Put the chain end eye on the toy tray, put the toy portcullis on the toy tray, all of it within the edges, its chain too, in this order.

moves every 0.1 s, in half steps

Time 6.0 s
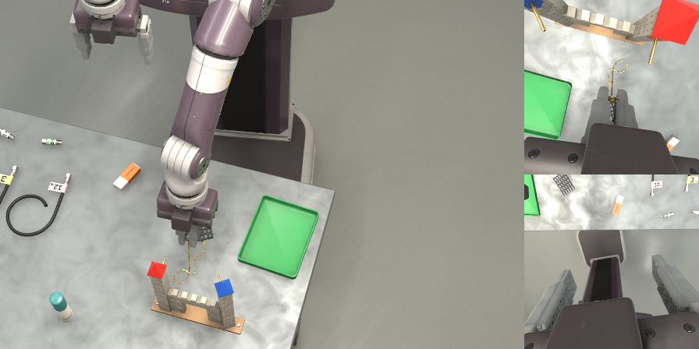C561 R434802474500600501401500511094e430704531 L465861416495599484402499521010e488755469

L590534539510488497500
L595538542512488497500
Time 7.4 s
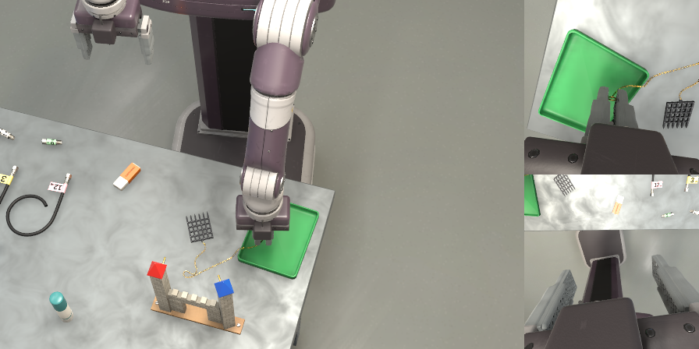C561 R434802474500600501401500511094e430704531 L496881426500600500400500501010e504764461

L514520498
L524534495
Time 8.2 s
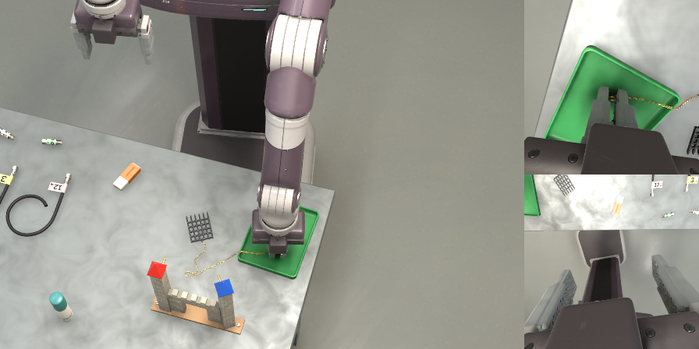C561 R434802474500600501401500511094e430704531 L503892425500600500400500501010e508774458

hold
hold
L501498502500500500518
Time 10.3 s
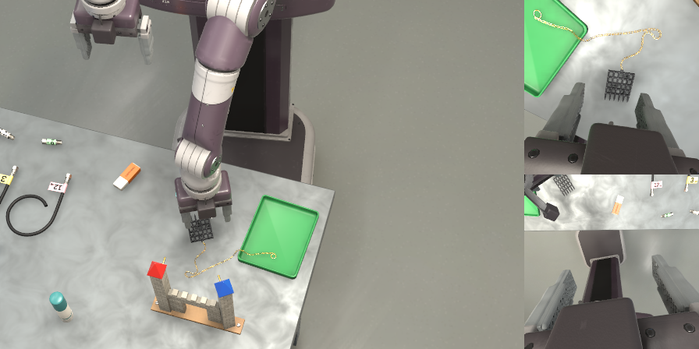C561 R434802474500600501401500511094e430704531 L468875434500600500402500479064e487760469

L466498512501490502500
L483500507501494502500
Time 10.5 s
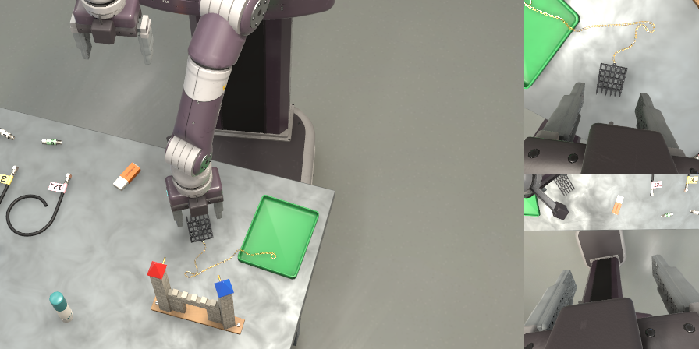C561 R434802474500600501401500511094e430704531 L465875435500600500403500476064e485761470

hold
hold
hold
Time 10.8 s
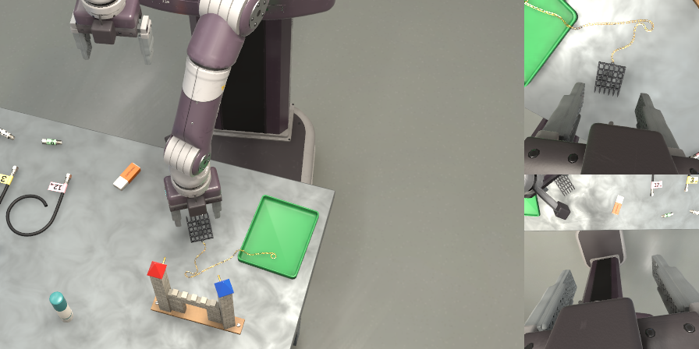C561 R434802474500600501401500511094e430704531 L464875435500600500403500476064e485761470

L501514504500500500497
L502534508500500500495
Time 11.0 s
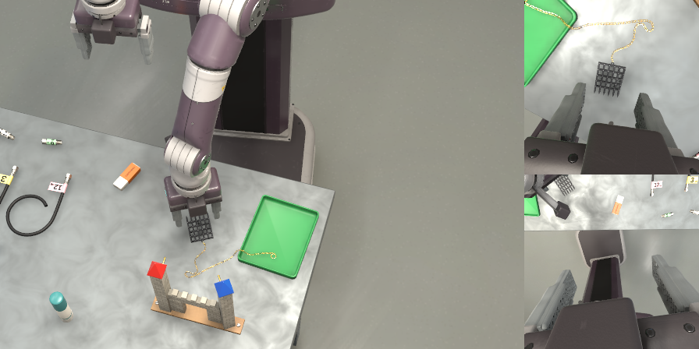C561 R434802474500600501401500511094e430704531 L464877435500600500403500476061e484762470

L501556510500502500500
L500572508
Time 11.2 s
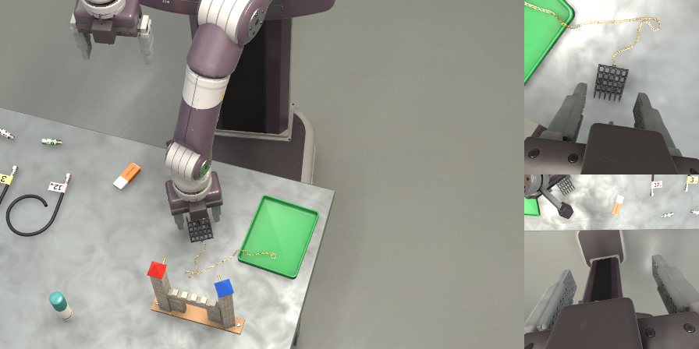C561 R434802474500600501401500511094e430704531 L464883436500600500403500476059e484767469

L502562506
L501542504
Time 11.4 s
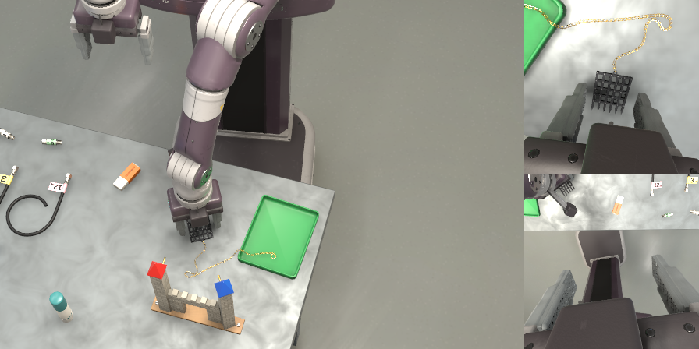C561 R434802474500600501401500511094e430704531 L464891437500600501403500477059e483774468

L501520502
L502508501
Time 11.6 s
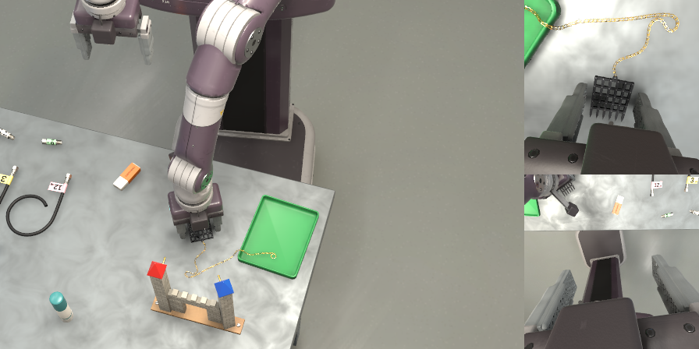C561 R434802474500600501401500511094e430704531 L464893437500600501403500477059e483776468

hold
hold
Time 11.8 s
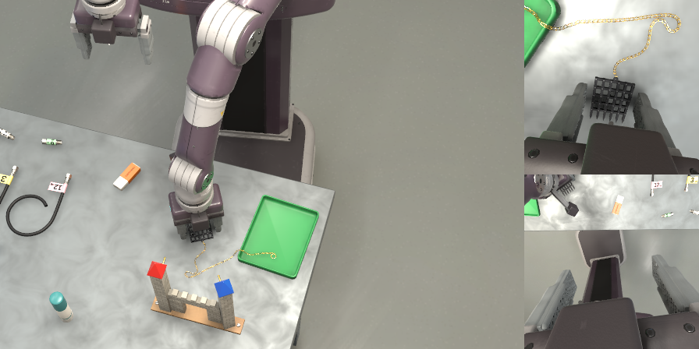C561 R434802474500600501401500511094e430704531 L465894437500600500403500477059e483776468

hold
L501498502498500501460
L501498502498500501460
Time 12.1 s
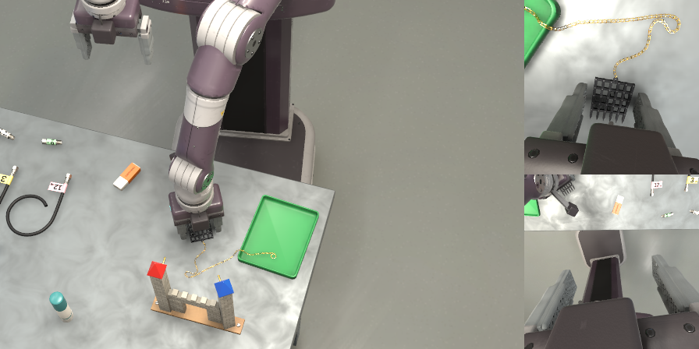C561 R434802474500600501401500511094e430704531 L465894437500600500403500477053e483776468

L501498502500500500460
L501498502500500500490
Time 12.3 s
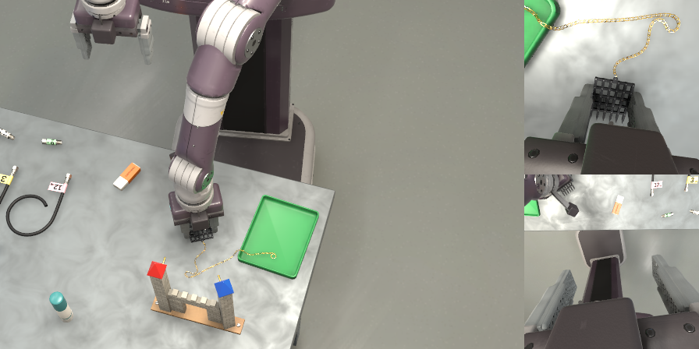C561 R434802474500600501401500511094e430704531 L464894437500600500403500477044e483776468

L501498502500500500490
L501498502500500500490
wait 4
L502486501
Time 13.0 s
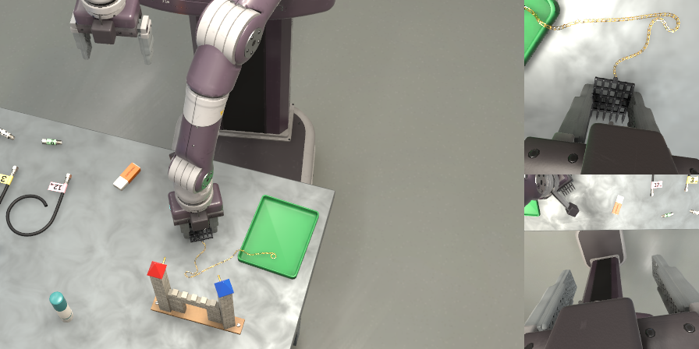C561 R434802474500600501401500511094e430704531 L464894437500600500403500477044e483776468

L502470501
L506446500500504500500
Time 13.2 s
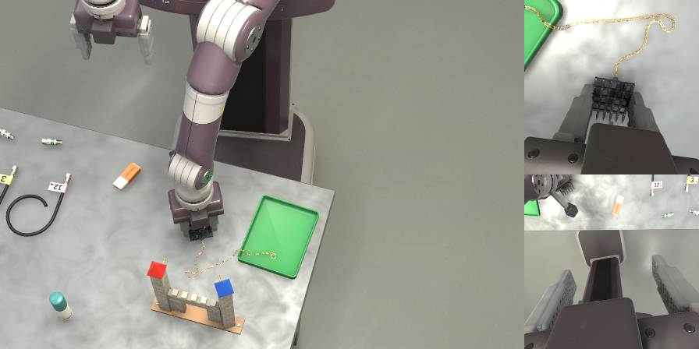C561 R434802474500600501401500511094e430704531 L465891437500600499403500477044e483773468

L516426499500508500500
L536416496502514499500
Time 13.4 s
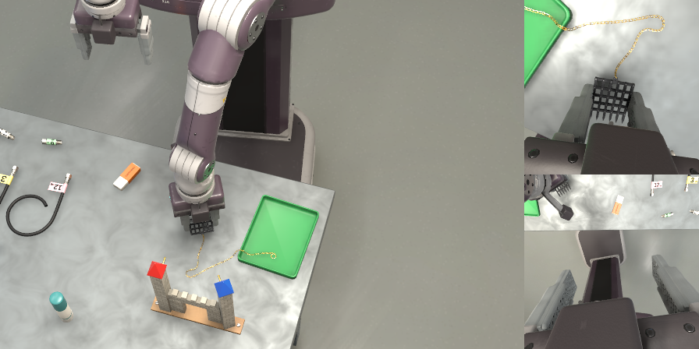C561 R434802474500600501401500511094e430704531 L466883436499600499402499480044e485766469

L556414492501520498500
L568414489501524498500
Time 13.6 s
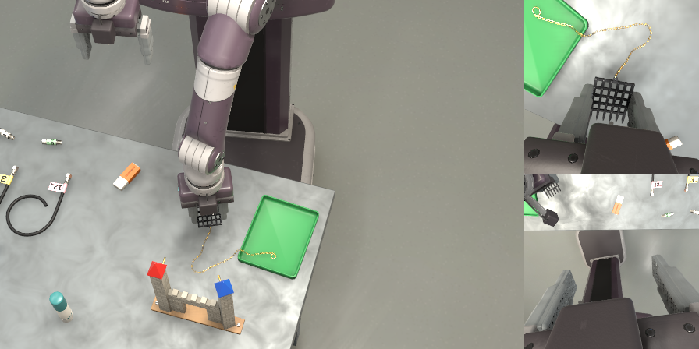C561 R434802474500600501401500511094e430704531 L472873435499600499401499487044e489757469

L571416488502524499500
L574416489502526499500
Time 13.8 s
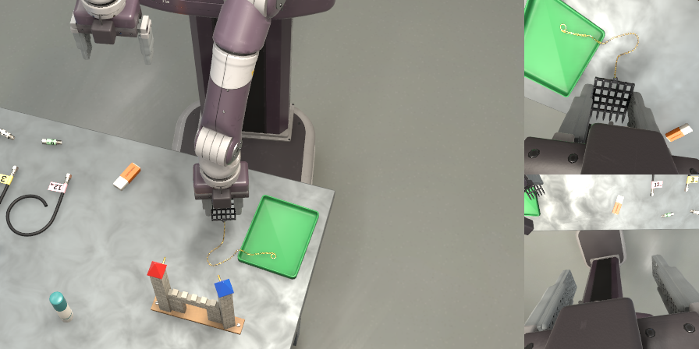C561 R434802474500600501401500511094e430704531 L479864434499600500400499496044e495749470

L574418489499526498500
L574420489499526498500
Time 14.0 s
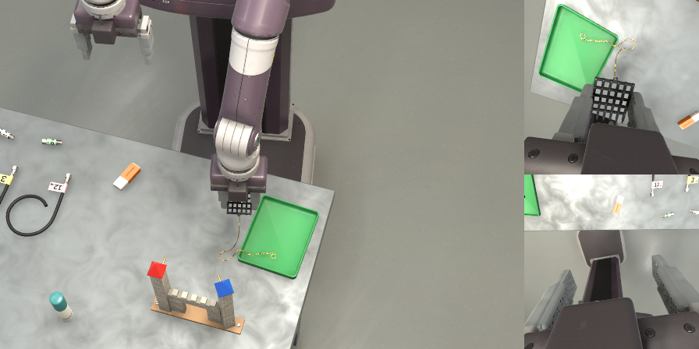C561 R434802474500600501401500511094e430704531 L487855433499600499400499506044e501742472

L572422490501528498500
L562430491501526498500
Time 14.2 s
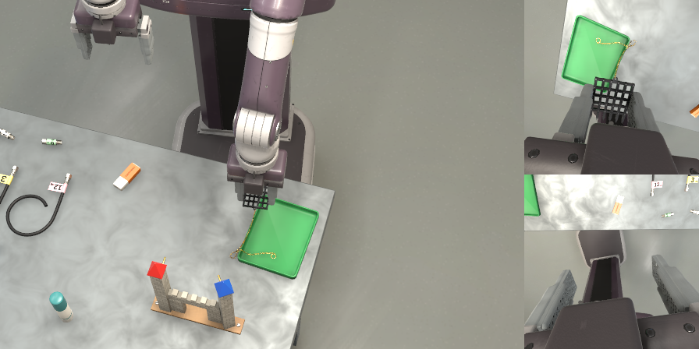C561 R434802474500600501401500511094e430704531 L495847432499600499401499516044e507736475

L550444492501524498500
L534460495499524498500
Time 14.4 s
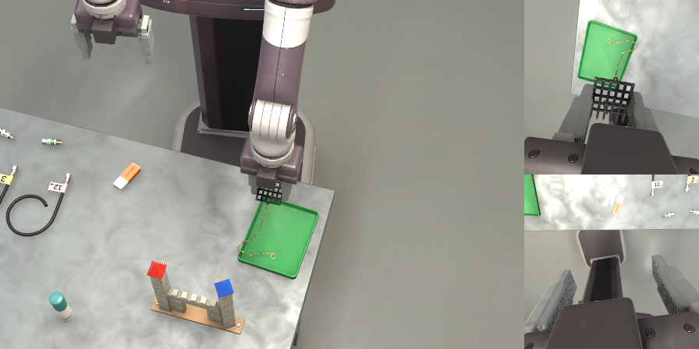C561 R434802474500600501401500511094e430704531 L501841431499600500403499525044e510732477

L522474496499520498500
L510488499500512500500
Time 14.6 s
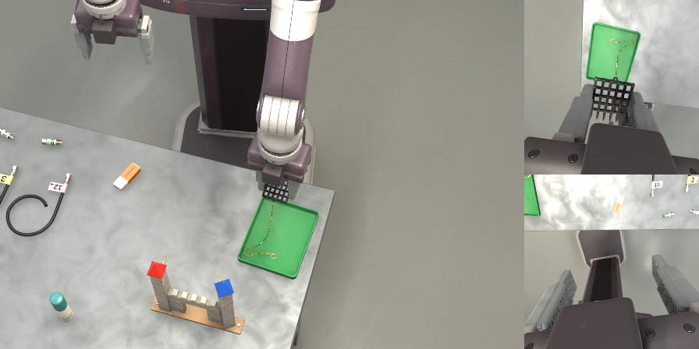C561 R434802474500600501401500511094e430704531 L503838430500600500406500533044e512730478

L502496501
hold
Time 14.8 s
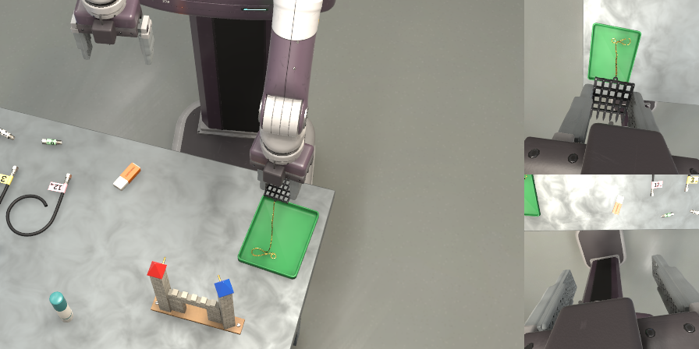C561 R434802474500600501401500511094e430704531 L503838430499600500406500535044e512730478

hold
hold
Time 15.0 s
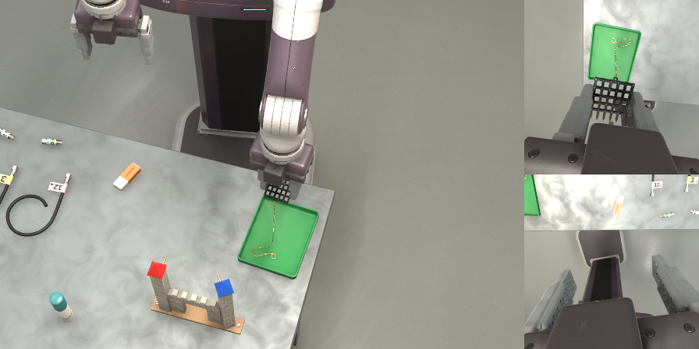C561 R434802474500600501401500511094e430704531 L503838430499600500406500535044e512730478

hold
hold
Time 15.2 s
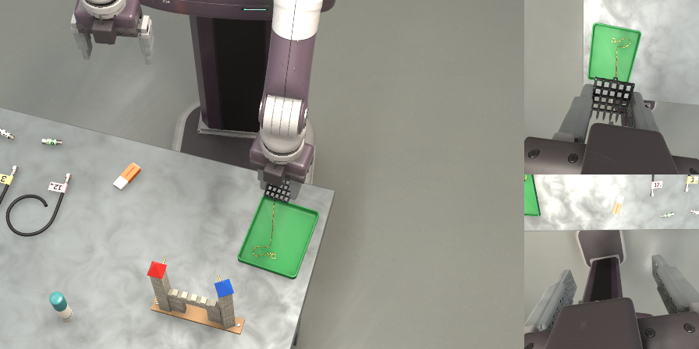C561 R434802474500600501401500511094e430704531 L503838430499600500406500535044e512730478

L499510502
L497526505
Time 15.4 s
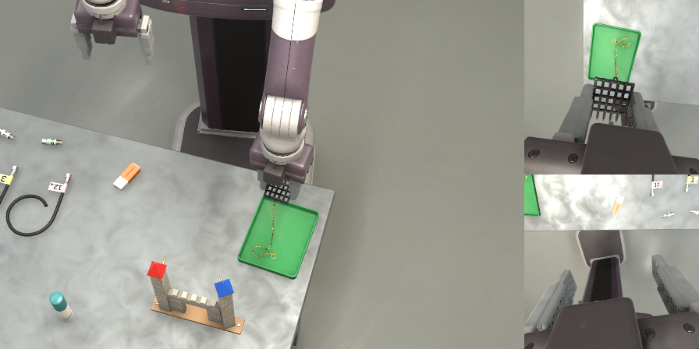C561 R434802474500600501401500511094e430704531 L503839430499600500406500535044e512731477

L495550505
L495570505500498500500
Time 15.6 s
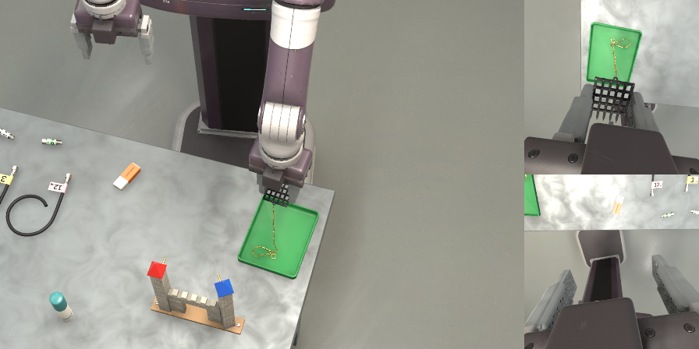C561 R434802474500600501401500511094e430704531 L503844431500600500406500535044e511734475

Re500500500 L495586505e488552458
L497596505
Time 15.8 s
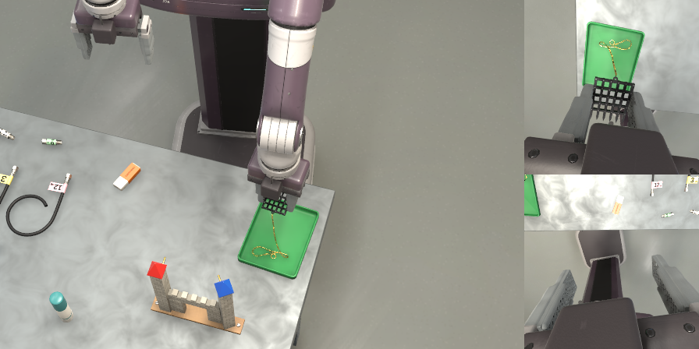C561 R434802474500600501401500511094e430704531 L502854431500600501406499534044e510739471

L499600502
L501600504498498499500
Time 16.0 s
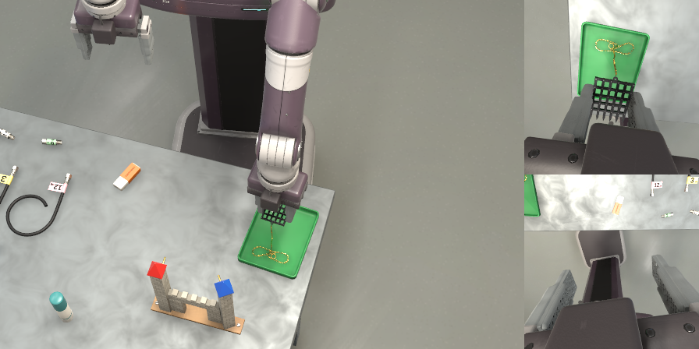C561 R434802474500600501401500511094e430704531 L502865431500600501406499534044e509748466

L504596507
L505592511
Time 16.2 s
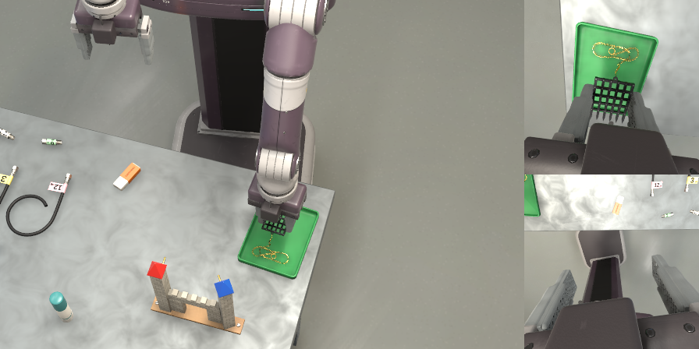C561 R434802474500600501401500511094e430704531 L502876432500600501406500533044e508756463

L510580520
L513562525
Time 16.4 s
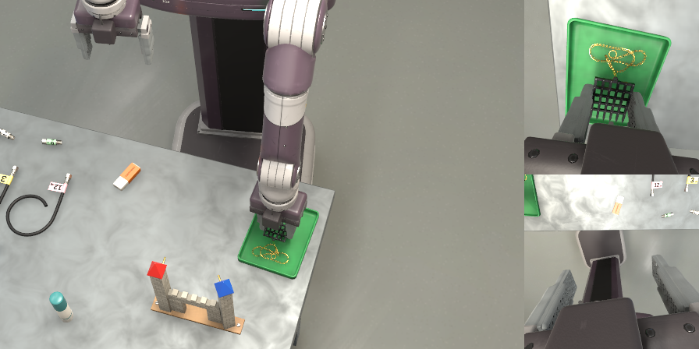C561 R434802474500600501401500511094e430704531 L503885433500600501406500533044e508764460

L513540523
L509522518
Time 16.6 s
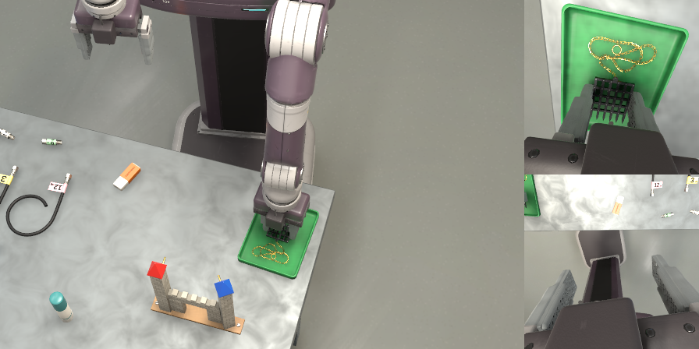C561 R434802474500600501401500511094e430704531 L504890436500600500406500533044e509767460

L506512513
L502506508
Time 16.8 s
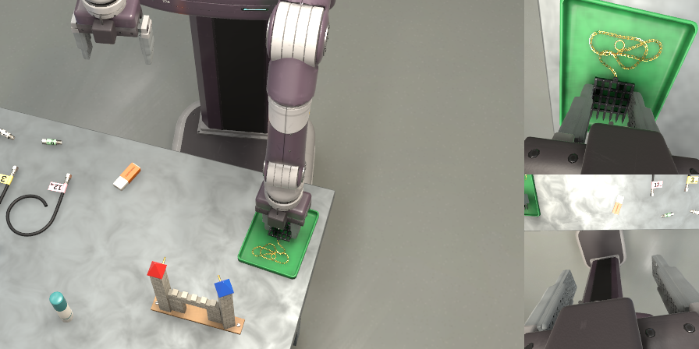C561 R434802474500600501401500511094e430704531 L505892437500600500406500533044e509768460

hold
L501498502
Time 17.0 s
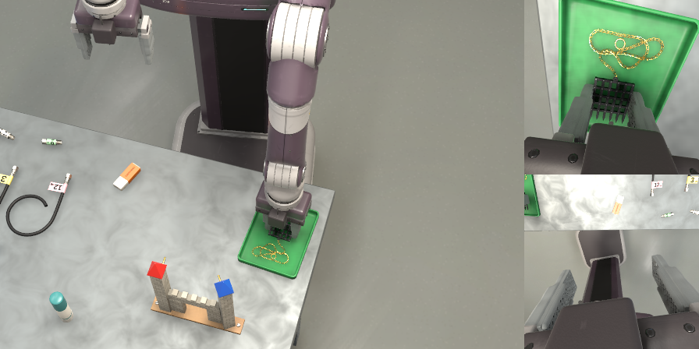C561 R434802474500600501401500511094e430704531 L505892437500600500406500533044e509769460

hold
hold
L501498502500500500516
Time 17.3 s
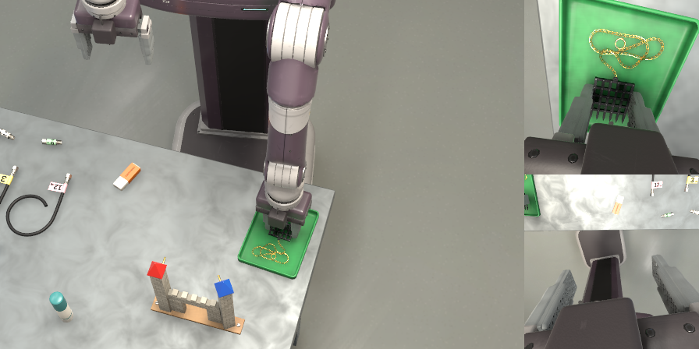C561 R434802474500600501401500511094e430704531 L505892437500600500406500533044e509769460

hold
hold
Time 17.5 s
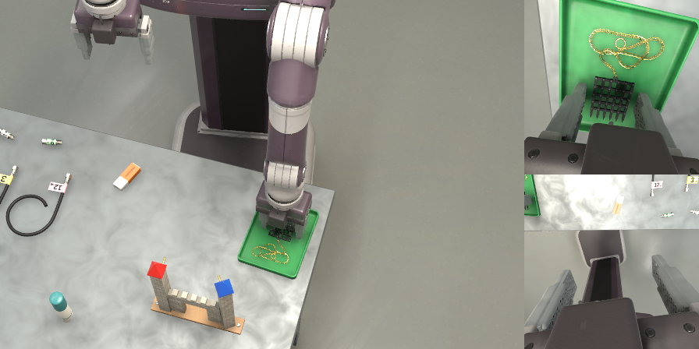C561 R434802474500600501401500511094e430704531 L505892437500600500406500533060e509769460

hold
L501496502
L501486502
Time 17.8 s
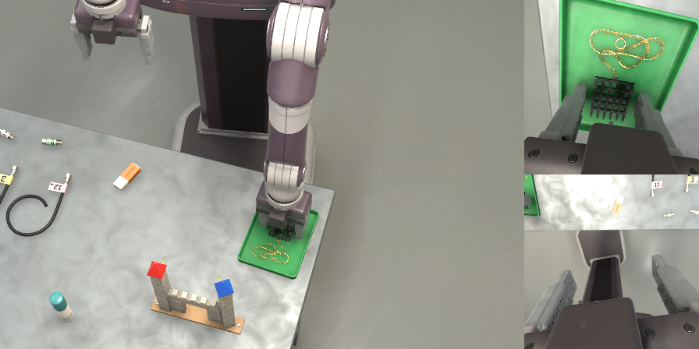C561 R434802474500600501401500511094e430704531 L505892437500600500406500533060e509768460

L501470504500500500504
L502444506
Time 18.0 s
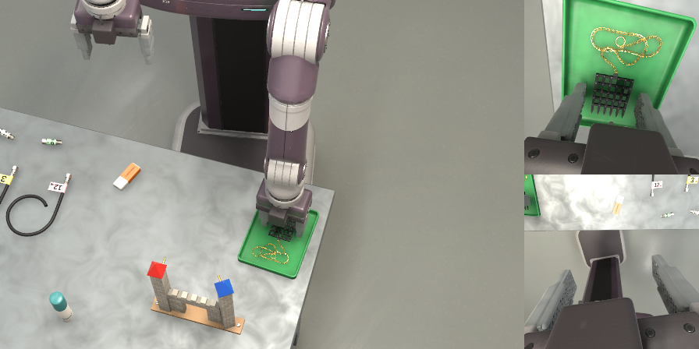C561 R434802474500600501401500511094e430704531 L505889438500600500406500533064e509766460

L504424513500500500510
L509416531
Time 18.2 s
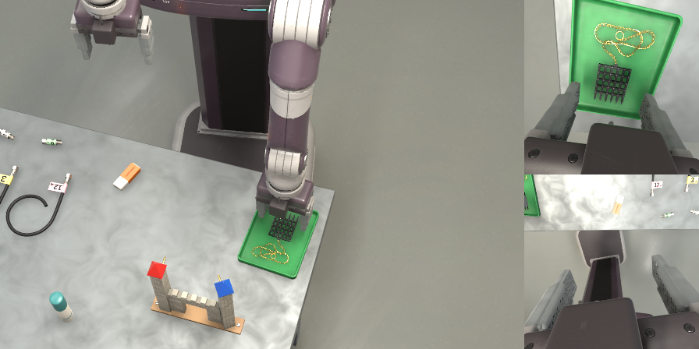C561 R434802474500600501401500511094e430704531 L506881439500600499406500533074e510758463

L515416544500500500511
L518420549
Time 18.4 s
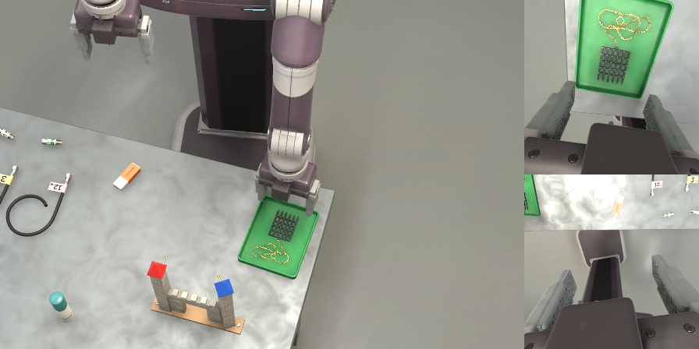C561 R434802474500600501401500511094e430704531 L507872443500600499406500533085e511748467

L518432549502500499509
L513450538
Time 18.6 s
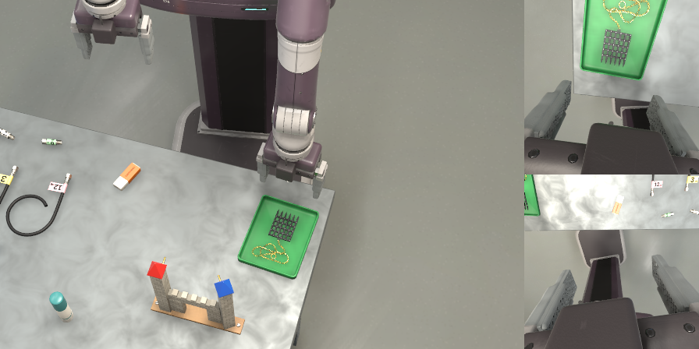C561 R434802474500600501401500511094e430704531 L509864449500600499406500533094e512740471

L509468524
L506484513
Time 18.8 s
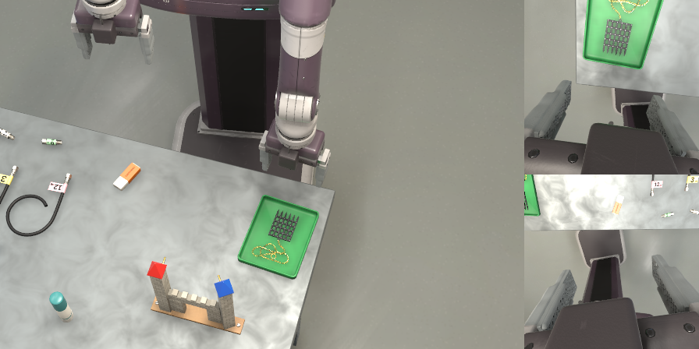C561 R434802474500600501401500511094e430704531 L510860451500600499406500533094e513737474

hold
hold
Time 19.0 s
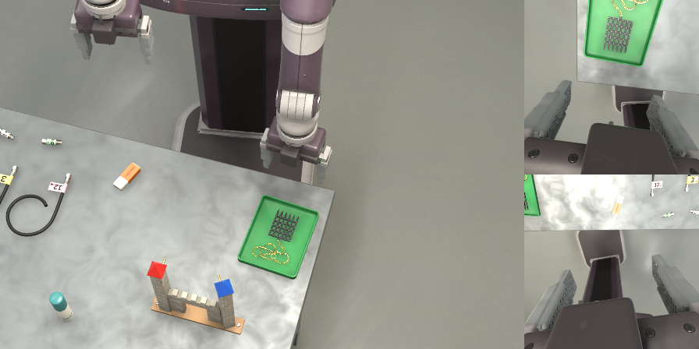C561 R434802474500600501401500511094e430704531 L510860452500600500406500533094e513736474

hold
hold
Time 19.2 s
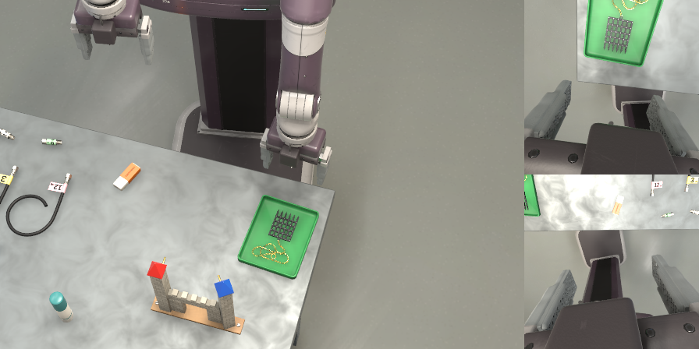C561 R434802474500600501401500511094e430704531 L510860452500600500406500533094e513736474

hold
hold
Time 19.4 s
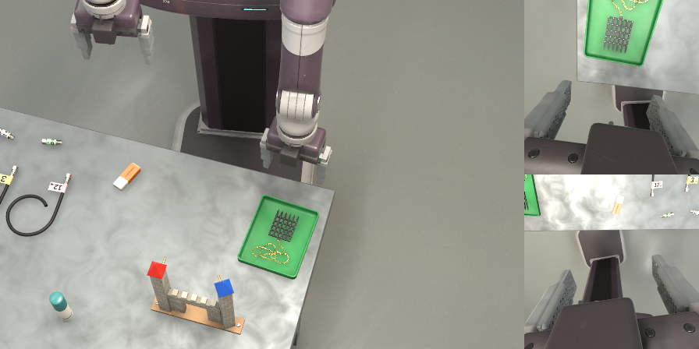C561 R434802474500600501401500511094e430704531 L510860452500600500406500533094e513736474

hold
hold
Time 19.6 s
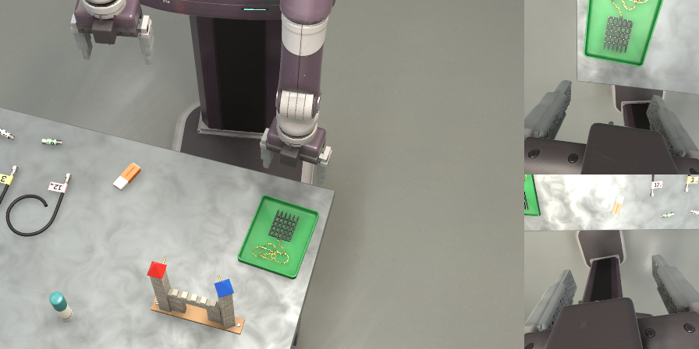C561 R434802474500600501401500511094e430704531 L510860452500600500406500533094e513736474

hold
hold
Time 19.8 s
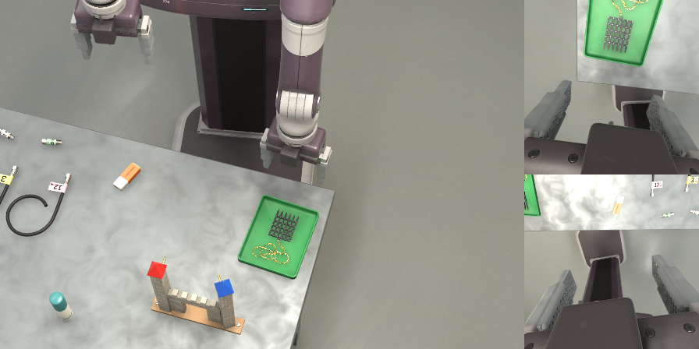C561 R434802474500600501401500511094e430704531 L510860452500600500406500533094e513736474

done
